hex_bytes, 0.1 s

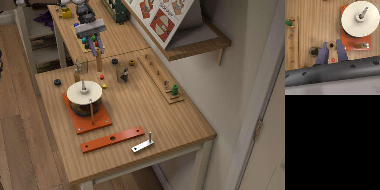R -163 836 1175, 30 82 -48, -85 1 -52, 20. Base. Camera 1028, 1 67 74, 100 -2 0

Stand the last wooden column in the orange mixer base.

90E89783F7CC7FB844FFF800800800
